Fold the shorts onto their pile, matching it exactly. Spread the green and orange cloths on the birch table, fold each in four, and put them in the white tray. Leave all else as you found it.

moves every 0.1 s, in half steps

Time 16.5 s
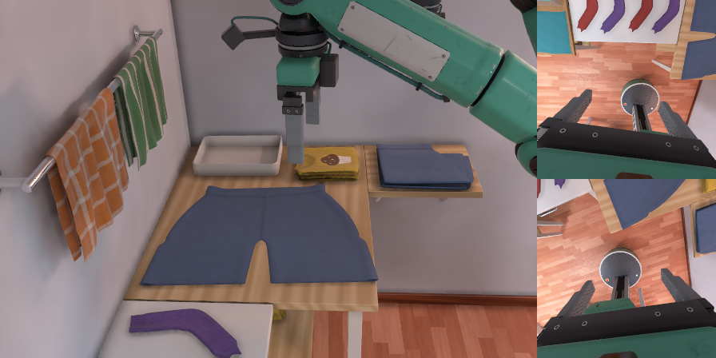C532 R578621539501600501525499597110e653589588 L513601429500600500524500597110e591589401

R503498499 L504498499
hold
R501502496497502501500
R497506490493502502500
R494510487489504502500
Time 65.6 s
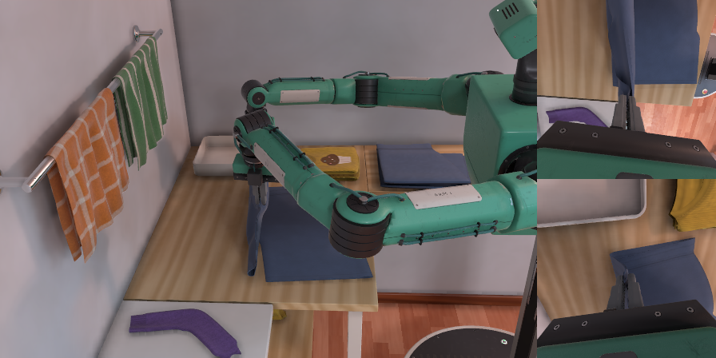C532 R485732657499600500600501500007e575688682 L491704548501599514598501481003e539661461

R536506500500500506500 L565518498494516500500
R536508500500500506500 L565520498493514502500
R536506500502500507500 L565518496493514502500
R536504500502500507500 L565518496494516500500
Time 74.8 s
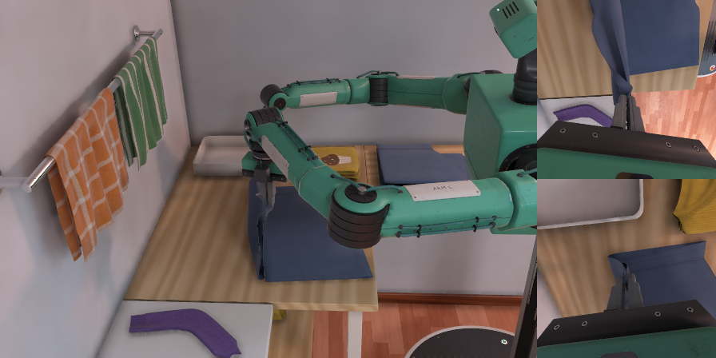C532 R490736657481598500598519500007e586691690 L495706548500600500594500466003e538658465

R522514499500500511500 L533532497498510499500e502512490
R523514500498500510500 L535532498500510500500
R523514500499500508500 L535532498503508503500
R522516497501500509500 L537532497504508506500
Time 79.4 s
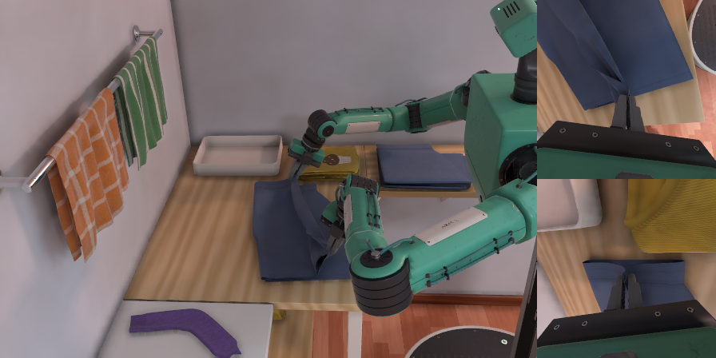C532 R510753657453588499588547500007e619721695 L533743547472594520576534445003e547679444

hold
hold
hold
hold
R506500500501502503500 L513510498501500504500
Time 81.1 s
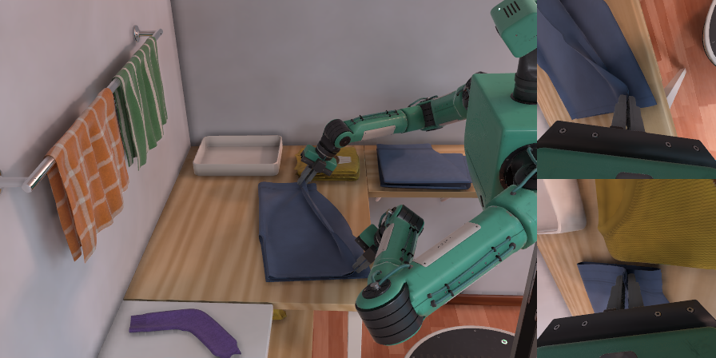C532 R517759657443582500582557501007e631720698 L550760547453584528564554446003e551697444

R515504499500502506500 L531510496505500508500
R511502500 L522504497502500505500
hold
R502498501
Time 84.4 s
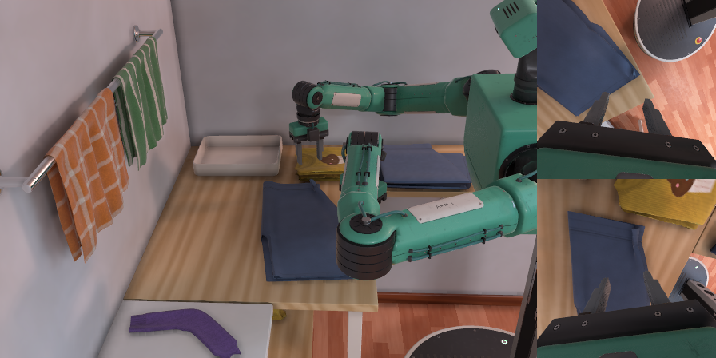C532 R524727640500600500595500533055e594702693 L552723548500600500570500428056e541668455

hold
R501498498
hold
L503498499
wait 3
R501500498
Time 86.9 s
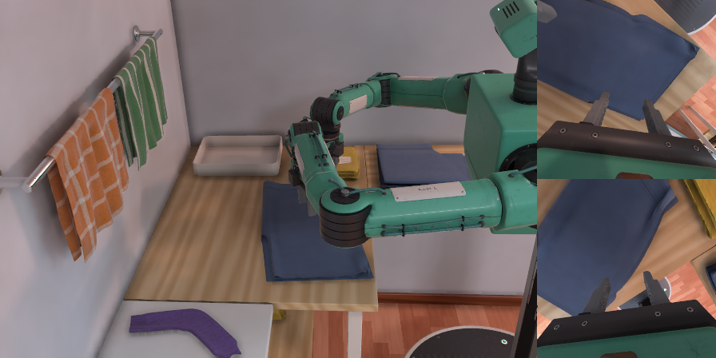C532 R537730616500600500553500585055e587693691 L517728575501600500533499405056e535670484

R528502453500462500500 L439508550502524501500
R526502452500462500500 L437508550502524501500
R526502452500464500500 L437508550501524503500
R526502452500464500500 L437508550501524503500
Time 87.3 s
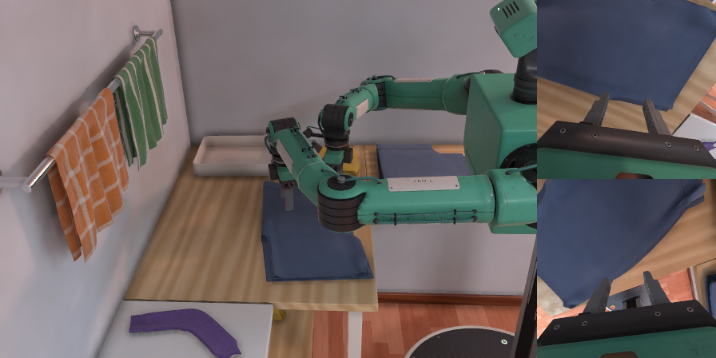C532 R542731606500600500528500596055e582694687 L504730586501600500515500401056e535672498

R526502452500464500500 L439506550501522503500
R526502452500464500500 L437506551501524503500
R523502461500472500500 L451506540501518503500
R512500479500486500500 L476502519499510502500
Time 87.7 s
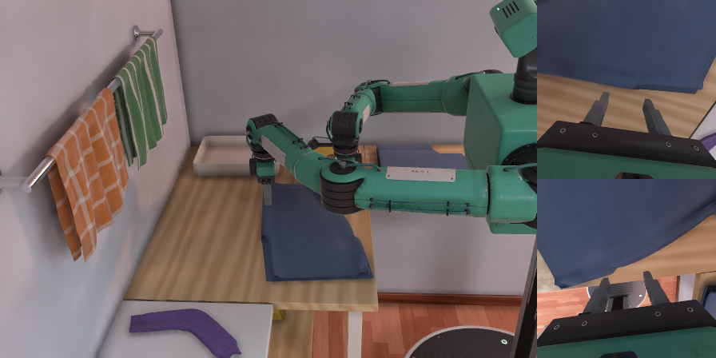C532 R547732597500600500503500600055e578695682 L491732596501600500500500400056e538673515

hold
hold
hold
L501498498502498501500
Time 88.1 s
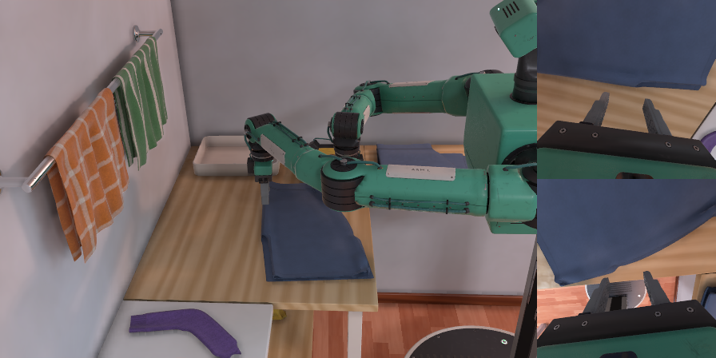C532 R547732596500600500502500600055e577695681 L490732597500600499498499400056e538673516

R501498498500498500500 L501498496 B500500499
R499498496 L500498494 B500500498
R500498494 L501498492 B500501497
R499498491500498500500 L500498489500498500500 B500501496
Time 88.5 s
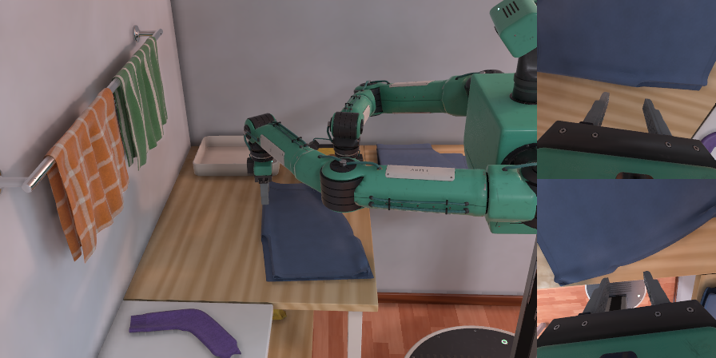C532 R547732596500600500501500600055e577696681 L490732597500600500499500400056e538673516

R497498490 L499498485 B500501494
R497498490500498500500 L499498485500498500500e498492493 B500501493
R497498490500498500500 L497498484500496500500e498494493 B500502493
R496498488500496500500 L495496479 B499502492
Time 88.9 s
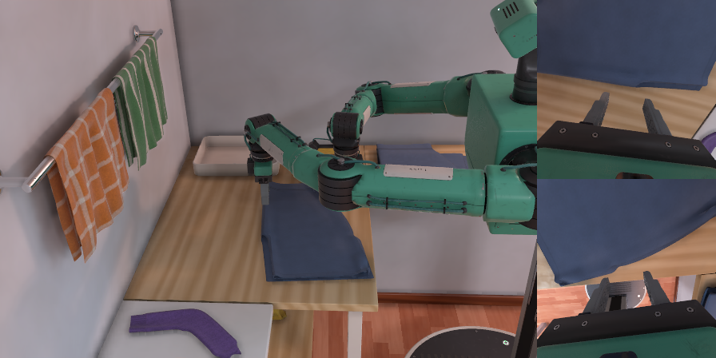C532 R547732596500600500502500600055e578696681 L490732597500600500499500400056e537672515

R495498485500496500500 L496496477500496500500 B499502490
R495498483500496500500 L496498475500496500500 B500502489
R495498485499494502500 L494498475500494500500 B500502488
R493500485499494502500 L491498471500494500500 B500502488
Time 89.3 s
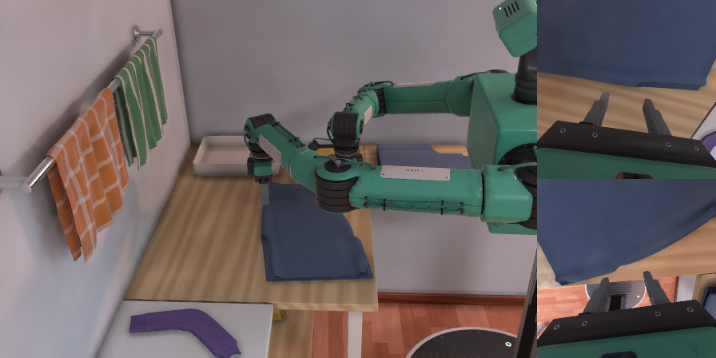C532 R547732596500600500501500600055e581696680 L490732596500600500499500400056e535672514

R494498483500494500500 L493498472500494500500 B500503487
R492496480500494500500 L494496470500494500500 B500503486
R491498478500494500500 L493498466500494500500 B499503484
R491498478500494500500 L490498462500494500500 B499503483
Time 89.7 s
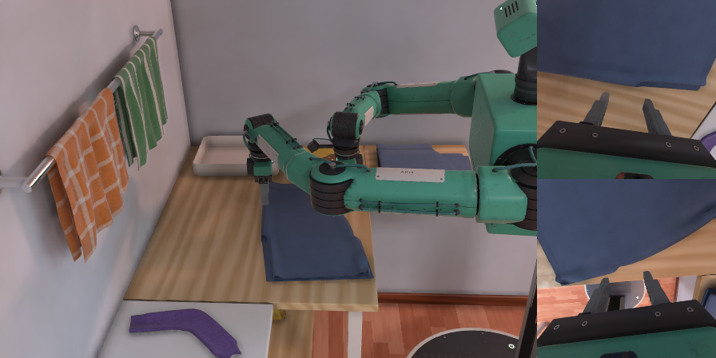C532 R547732596500600500501500600055e583696679 L490732596500600500499500400056e532673512

R491498478500494500500 L491498465500494500500 B499503483
R489498477500492500500 L490498462500492500500 B500503482
R489500477502492501500 L491498461500492500500 B500504482
R490498475502492501500 L488498457500492500500e494494464 B500504481
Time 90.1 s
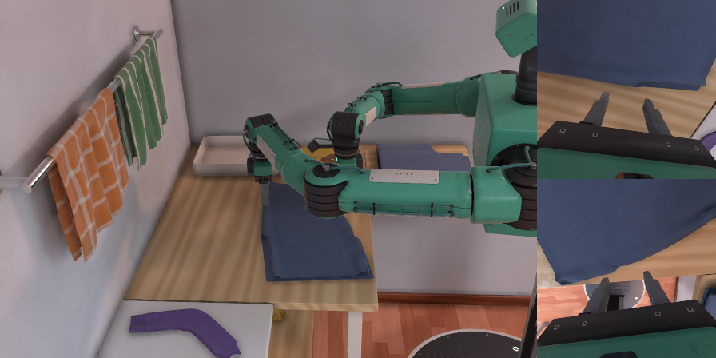C532 R547732596500600500501500600055e586696677 L490732596500600500499500400056e528673510

R489498472500492500500e480496480 L489498455502492501500 B499504480
R489498472500492500500 L489496455500492500500 B499504479
R488498474499492502500 L490496456500492500500 B499504478
R488500470499490502500 L489500455500490500500 B500504478
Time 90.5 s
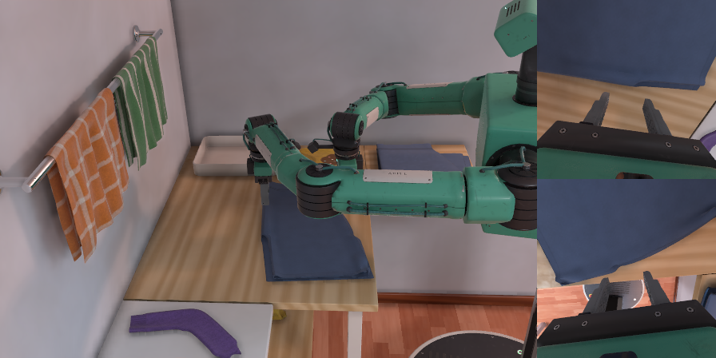C532 R547732595500600500501500600055e590696675 L490732596500600500499500400056e524672508

R487498472500490500500 L485498452500490500500 B500504477
R486498469500490500500 L485498452500490500500 B499504477
R487498472500490500500 L486498450500490500500 B499505476
R488496470500490500500 L489496449500490500500 B499505476
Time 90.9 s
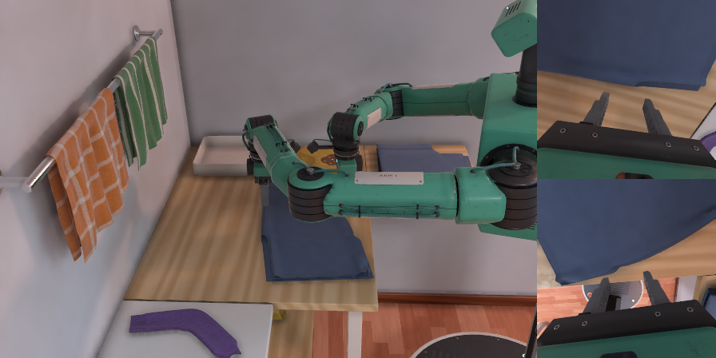C532 R547732595500600500500500600055e593695673 L490732595500600500500500400056e520672506

R486498469500490500500 L487498448500490500500 B500505476
R486500469500490500500 L484500450500490500500 B500505476
R486498469500490500500 L486498450500490500500 B499505475
R486498469500490500500 L487498448500490500500 B499504474
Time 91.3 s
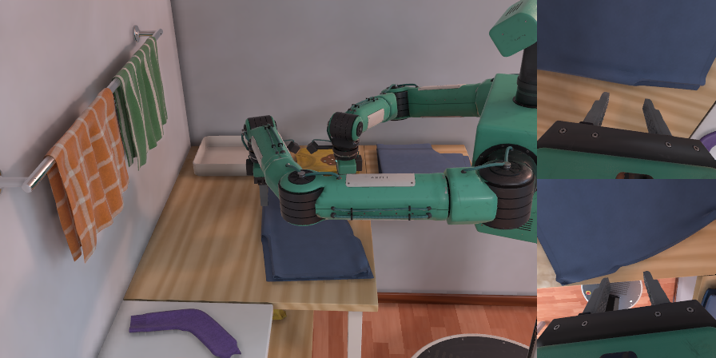C532 R547732595501600500500500600055e597695670 L489732595500600500500500400056e515673504

R488498468499490502500 L488496447500490500500e495496456 B499505474
R486498469499490502500e477496477 L487498448500490500500 B500505474
R484498469500490500500 L485498448498490499500 B499505474
R484496469500490500500 L485496448500490500500 B499505475
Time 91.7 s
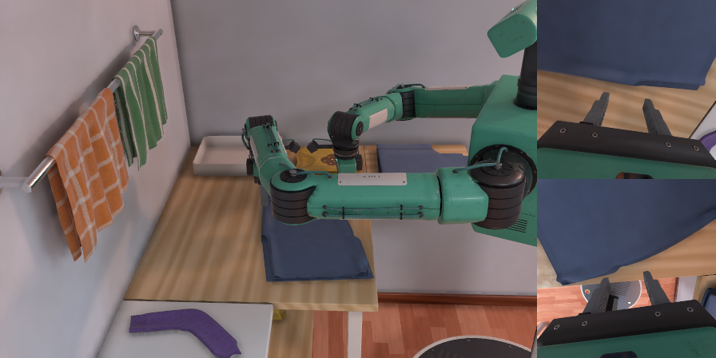C532 R546732595500600500500500600055e601694667 L489732595500600500500500400056e510671503

R488502468500490500500 L488502447500490500500 B499505474
R486498467499488502500 L486498446500488500500 B500505474
R486498469500488500500 L487498448498488499500 B500505474
R486498469500490500500 L487498448500490500500 B499505474
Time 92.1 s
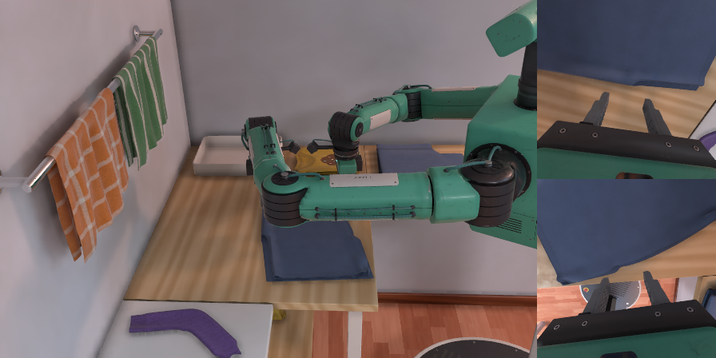C532 R547732595500600500500500600055e605694664 L489732594500600500500500400056e506672502

R486498469500490500500 L487498448500490500500 B499505475
R488498470499490502500 L487496448500490500500 B499505475
R488498470499490502500 L486496450500490500500 B500505475
R487498472500490500500 L488498451500490500500 B500505475
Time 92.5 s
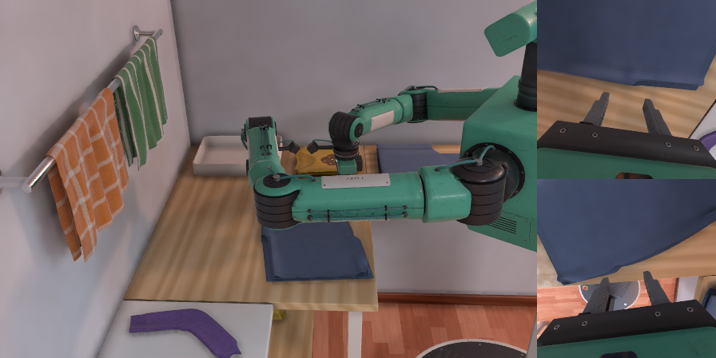C532 R547732594500600500500500600055e609694661 L489732594500600501500501400056e502672501

R487498472500490500500 L488498451500490500500 B500505475
R488498470500490500500 L488500451498490499500 B499504476
R488498470499490502500 L490498452498490499500 B499504477
R489496472499490502500 L489498454500490500500e500496460 B499504477
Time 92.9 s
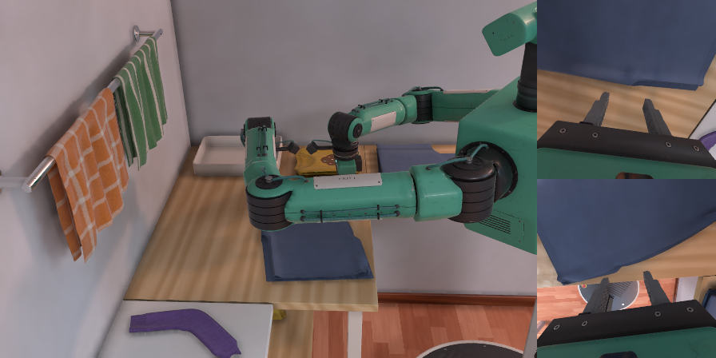C532 R546732594500600500499500600055e612693657 L489732594500600500501500400056e498672501

R488498474500492500500 L489498455500492500500 B499504477
R488498474500492500500 L488498457500492500500 B500504478
R491500473500492500500 L490498458500492500500 B500505479
R490498475500492500500 L490498458500492500500 B500504479
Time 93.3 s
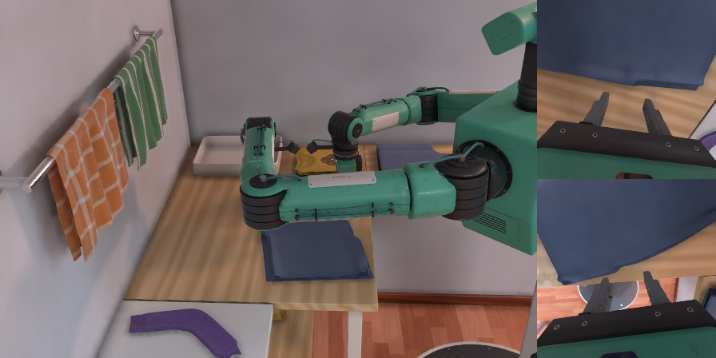C532 R546732594500600500500500600055e615693654 L489732594500600500500500400056e495672500

R490498475500492500500 L492498459500492500500 B499504480
R491496478499492502500 L493496461499492502500 B499504481
R493498478499492502500 L492496463499492502500 B499504482
R491498478500492500500 L491498465500492500500 B500503482
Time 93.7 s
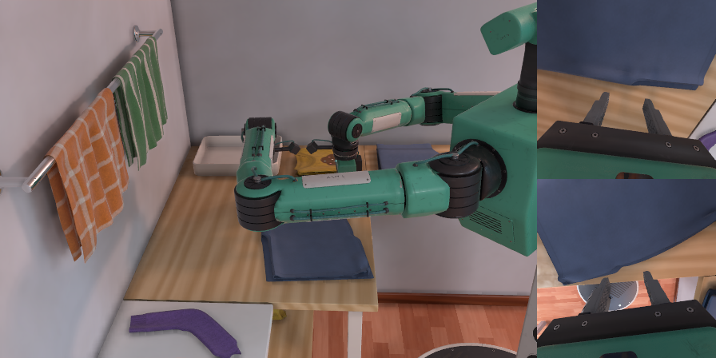C532 R546732594500600500500500600055e617692652 L489732593499600500500500400056e492672500

R492500480500492500500 L491498467498492499500 B500503483
R492498482500494500500 L493498468498494499500 B500503484
R494498481500494500500 L494498470500494500500 B499503485
R494498481500494500500 L494498470500494500500 B499503486
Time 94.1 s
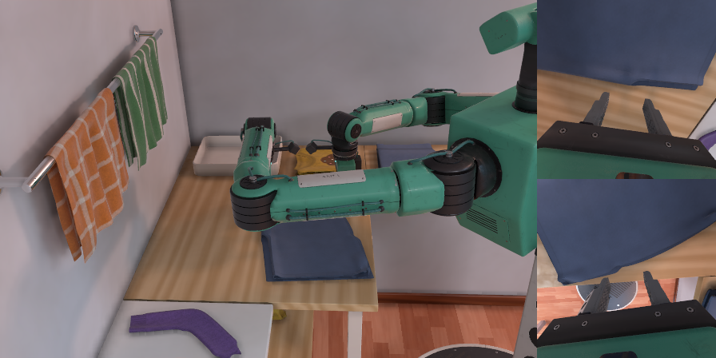C532 R546732594501600500499500600055e619692649 L489732594500600500501500400056e490672500

R495498483499494502500 L495496473500494500500 B500503487
R495498485 L494496475 B500502487
R494498487500496500500 L495498479500496500500 B500502488
R496498488500496500500 L497498480500496500500e501496485 B499502490
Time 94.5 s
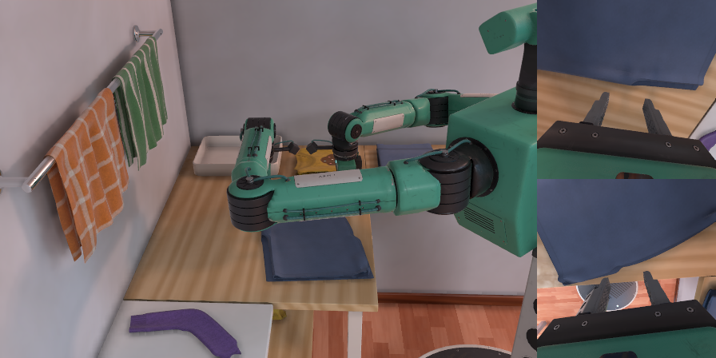C532 R546732594500600500500500600055e621692647 L489732594500600500500500400056e489672500

R498498489500496500500 L497496480500496500500e500490487 B500502491
R498498489500496500500 L498498482500496500500e501498485 B500501492
R499498491 L498498487e501504492 B500501493
R498498493502498501500 L498498489500498500500e501502492 B499501494
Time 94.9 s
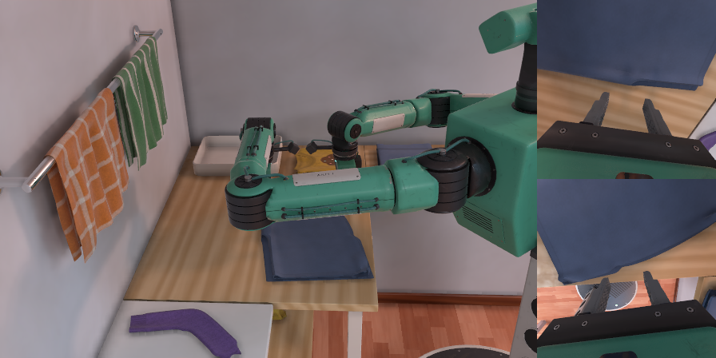C532 R546732594500600500499500600055e622691646 L489732594500600500501500400056e488671500

R501500492502498501500 L500498489e500500494 B500501494
R500498494500498500500 L502498490500498500500 B500501496
L502496494 B500501497
R501498498 L501496496
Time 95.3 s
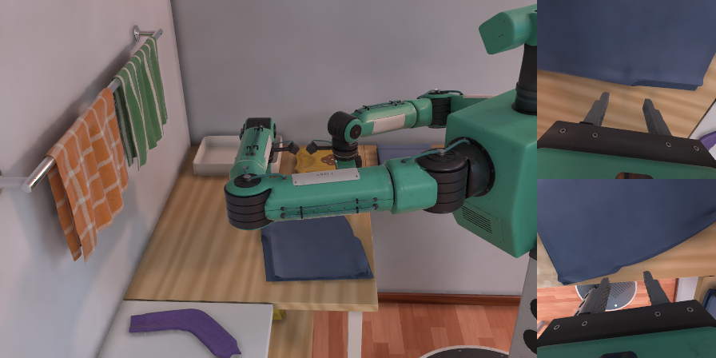C532 R546732594500600500500500600055e622691645 L489732594500600500501500400056e487671500

hold
hold
hold
R499532502500500500503 L508532503
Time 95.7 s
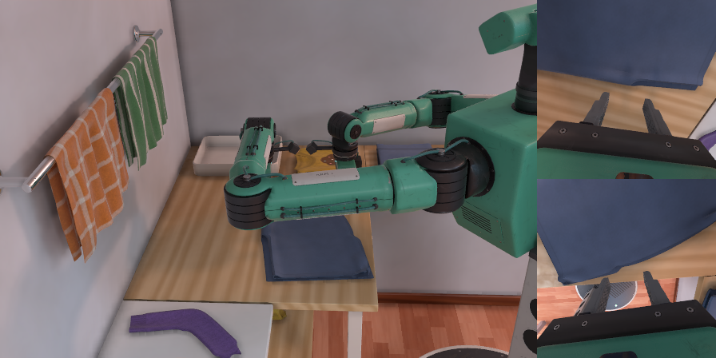C532 R546732594500600500500500600055e622691645 L489732593500600500500500400056e487671500

R497566503500500500505 L513564505500502500504
R495582502500502500500 L517582506
R495578502499502502503 L517578506
R495578502 L518580504
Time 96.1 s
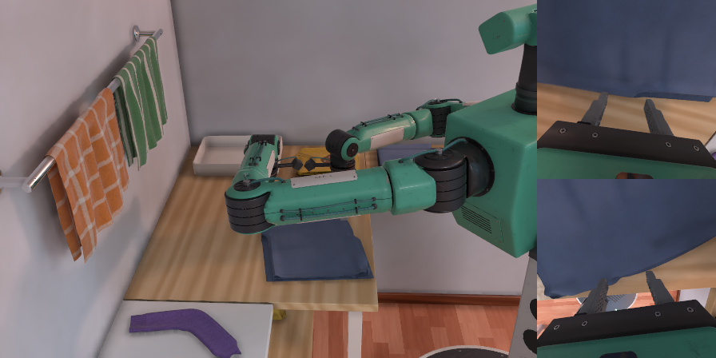C532 R545748595501600500500500600063e623699643 L492748595501600500500500400060e487676503

R497576503 L516574504e501524520
R497556501 L511556504e501514515
R500534500 L506534502501502503503
R503526499 L503524499
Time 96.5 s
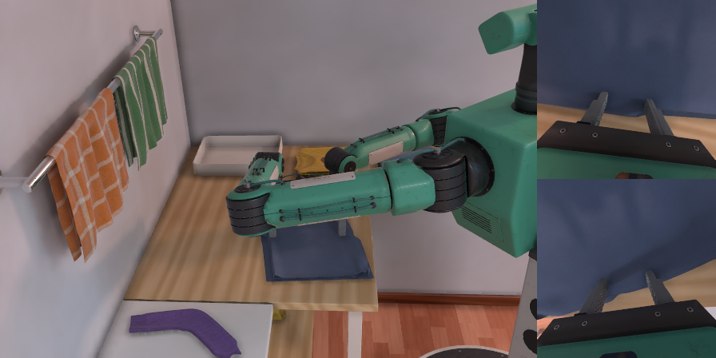C532 R544760595500600500500500600063e624705641 L494760595500600500499500400063e488680505

R503524499 L503522499500500500500
R502514501 L503514499
hold
hold
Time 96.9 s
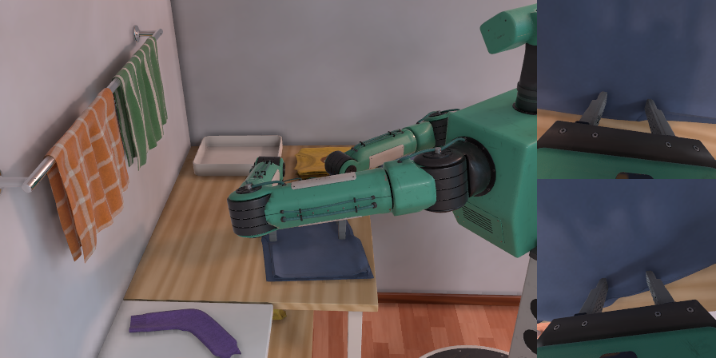C532 R544763595500600500500500600063e624706641 L494763595500600500499500400063e488681506

R503508499500500500490 L502504501500500500490
hold
hold
hold
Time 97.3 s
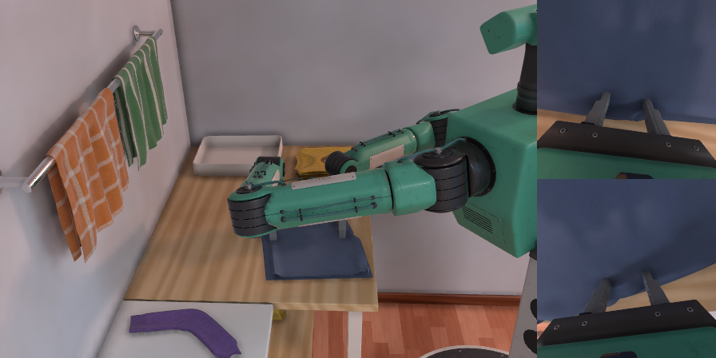C532 R544763595499600500500500600054e624706641 L494763595500600500499500400054e488681506

R502508501500502500490 L503502499500500500490
hold
R504508501500500500490 L503502499500500500490
R504506501 L503502499500500500490
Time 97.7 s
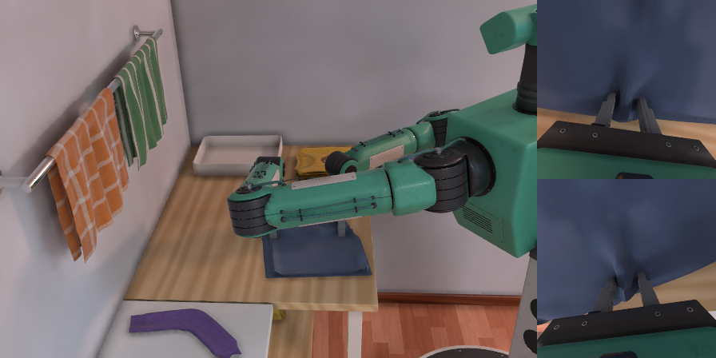C532 R544763595499600500501500600035e624706641 L494763595500600500499500400035e488681506

R504506499499500497490 L502502501500500500490
R504506499499500497490 L502502501500500500490
R503506499500500500490 L501502498500500500490
R503504499500500500490
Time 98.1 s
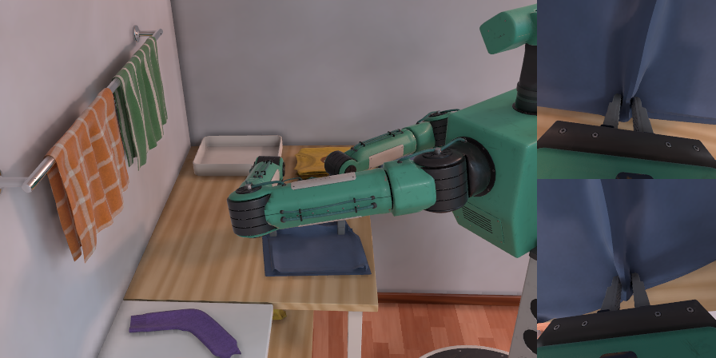C532 R544763595500600500501500600018e624706641 L494763595500600500499500400018e488681506

R504504501500500500491 L503504499500502500491
hold
L503504499
R504504501500500500494 L503504499500500500494
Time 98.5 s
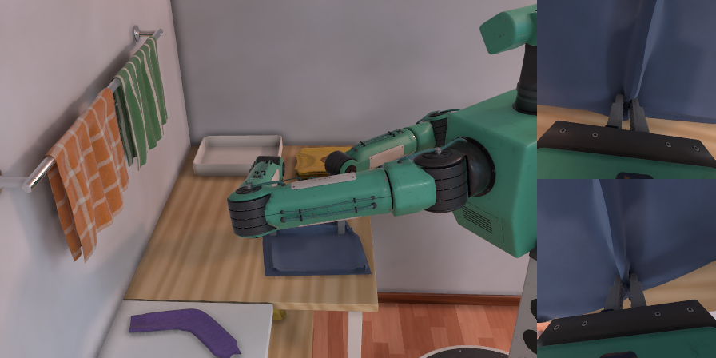C532 R544762595499600500501500600012e624706641 L494763595500600500499500400011e488681506

R504504501501500498494 L503504499500500500494
R504504501501500498495
R504504501500502500495
R504504501500502500495
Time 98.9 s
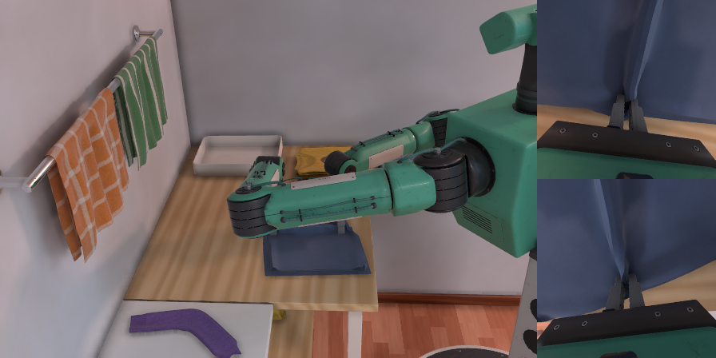C532 R544762595500600500501500600009e624706641 L494763596500600501499501400008e488681506

hold
hold
R504504501500500500500
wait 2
R504500501e497492501 L503500497
R504488501e497480501 L503488497e501486504
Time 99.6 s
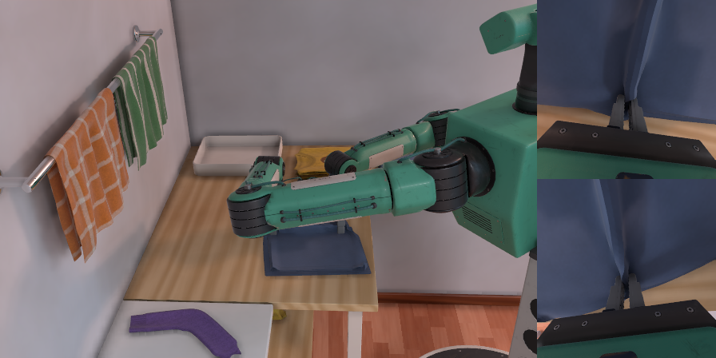C532 R544762595500600500501500600009e624706641 L494763595500600501499501400008e488681506

R504470501e500468500 L501470498e501470504
R504452499e500458500 L503450499e501458504
R505444498e498454499 L503444499e499456502
R503448499e496456499 L503448499e501458504
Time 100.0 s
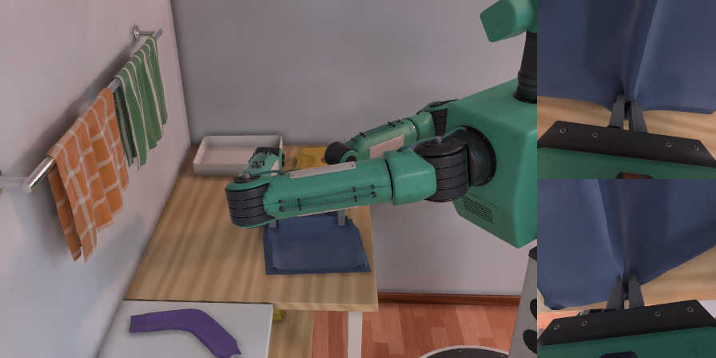C532 R544754595500600500501500600008e624697642 L494754595500600500499500400008e488673505

R502456501e497458497 L501456498e501462504
R502458501e499458497 L501456498e501460504
R503460499e499458497 L503458499e500460506
R504468499e499462496 L502466501e501462509
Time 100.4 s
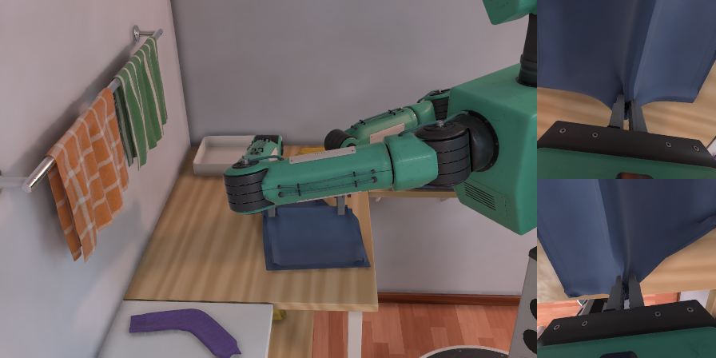C532 R544745595500600500501500600008e624688641 L494745595500600500499500400008e488664505

R504482499 L503484499
hold
R503500499
hold
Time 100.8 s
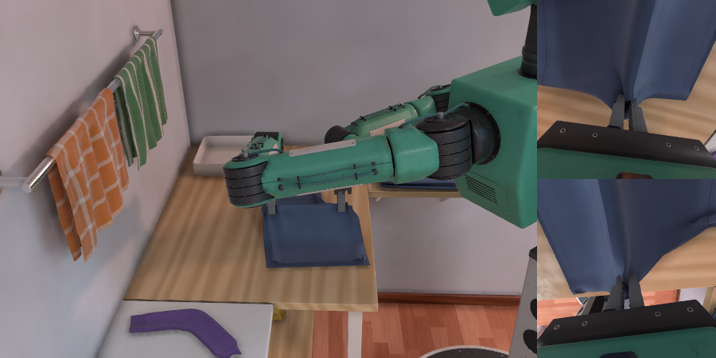C532 R544743595500600500501500600008e624686641 L494744595500600500499500400008e488661506

hold
hold
hold
R502474501 L502472501
R502450501 L502450501
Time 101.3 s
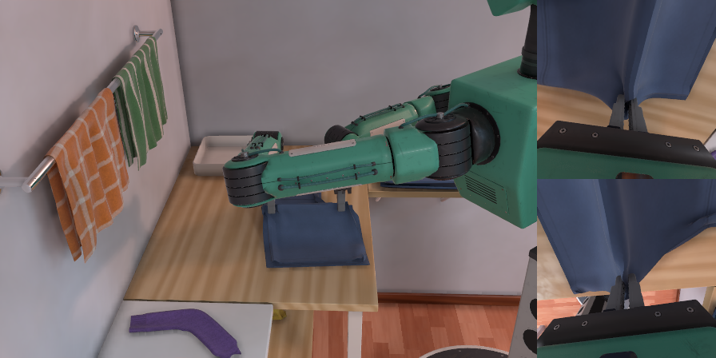C532 R544742595500600500501500600008e624685641 L494742595500600500499500400008e488661505

R504438499 L504438499499500502500
R507440498 L504440499
R504440499 L504438501
R502440501 L502438501
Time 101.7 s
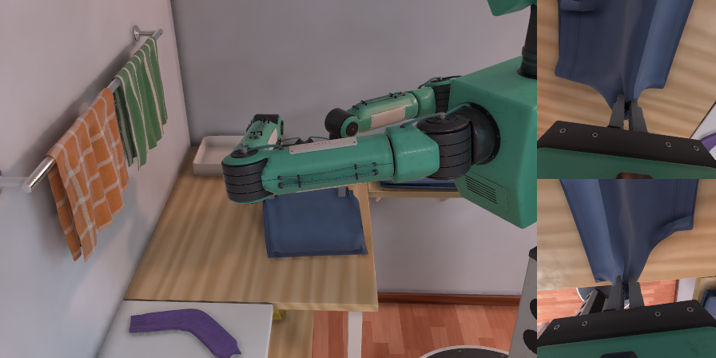C532 R544729595500600500501500600008e623680643 L494730596500600500499500400008e487657504

R504440499 L502438501
R504440499 L504440499e499478504
R504440499e492466505 L504440499e499476502
R504440499e492462505 L504440499
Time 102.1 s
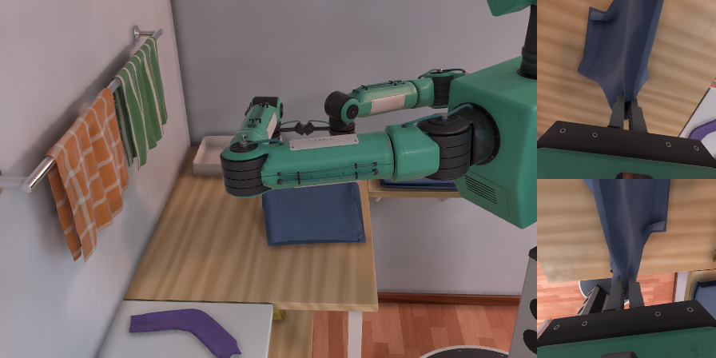C532 R544717595500600500501500600008e622674644 L494717596500600500499500400008e487652503

R506442500e493452508 L504442501
R508442503e496444511 L506442502
R507442505e497446509 L508440503
R508442503e495444507 L509442503
